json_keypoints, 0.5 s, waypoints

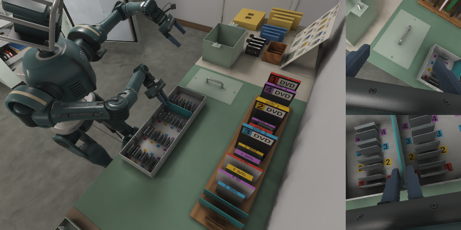R 451 123 68, 61 -21 -77, -33 -94 0, 13. L 484 380 293, 70 0 -71, -1 -100 0, 110. Base. Camera 708 -553 892, -20 58 -79, 97 23 -7
{"right": {"points": [378.2, 148.2, 159.9, 456.3, 138.2, 67.9, 445.5, 107.5, 67.8]}, "left": {"points": [399.7, 380.8, 378.7, 483.7, 315.5, 293.2, 484.5, 445.5, 293.5]}, "base": [0.0, 0.0, 0.000]}

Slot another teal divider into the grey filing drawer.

{"right": {"points": [377.9, 107.2, 239.9, 455.9, 97.0, 147.8, 445.1, 66.3, 147.9]}, "left": {"points": [400.2, 380.2, 378.6, 484.3, 314.9, 293.2, 485.0, 444.9, 293.5]}, "base": [-0.1, 0.1, 0.000]}
